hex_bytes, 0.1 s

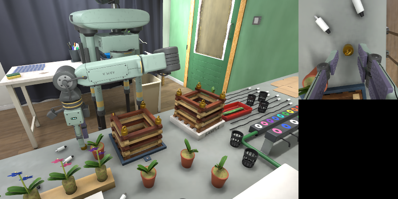R -265 423 495, 0 100 0, -30 0 95, 36. Base. Camera 471, -1 46 89, 100 1 0

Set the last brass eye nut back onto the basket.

7FF80384A800800800B30800800800
